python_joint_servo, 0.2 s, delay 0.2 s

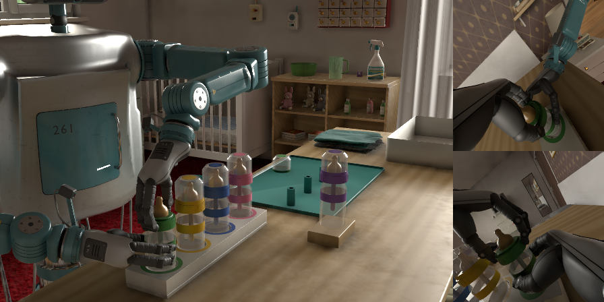R joints 42 46 -65 105 -14 -6 145, 507 -50 874, 6 96 -26, 100 -7 0, 48, tips 15 13 125, 21 75 125, 4 76 125. L joints 99 19 -97 94 80 -48 16, 502 -49 928, 0 1 -100, -44 90 1, 50, tips 16 -13 124, 21 -78 125, 4 -78 125. Torso joints 263. Base. Camera 1260 -578 1291, -71 66 -25, 68 73 -1
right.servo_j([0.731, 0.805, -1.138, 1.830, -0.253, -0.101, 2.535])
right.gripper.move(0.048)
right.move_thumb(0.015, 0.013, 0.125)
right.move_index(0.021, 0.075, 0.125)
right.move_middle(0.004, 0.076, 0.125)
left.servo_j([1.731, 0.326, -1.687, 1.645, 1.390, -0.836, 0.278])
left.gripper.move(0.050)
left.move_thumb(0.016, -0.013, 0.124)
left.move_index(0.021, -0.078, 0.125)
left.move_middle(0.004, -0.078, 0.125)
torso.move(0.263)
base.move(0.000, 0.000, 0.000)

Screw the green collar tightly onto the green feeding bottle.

right.servo_j([0.730, 0.805, -1.137, 1.828, -0.252, -0.096, 2.536])
right.gripper.move(0.033)
right.move_thumb(0.018, 0.054, 0.113)
right.move_index(0.020, 0.049, 0.118)
right.move_middle(0.005, 0.061, 0.121)
left.servo_j([1.593, 0.210, -1.474, 1.260, 1.894, -1.139, -0.867])
left.gripper.move(0.035)
left.move_thumb(0.017, -0.043, 0.118)
left.move_index(0.020, -0.059, 0.121)
left.move_middle(0.005, -0.067, 0.122)
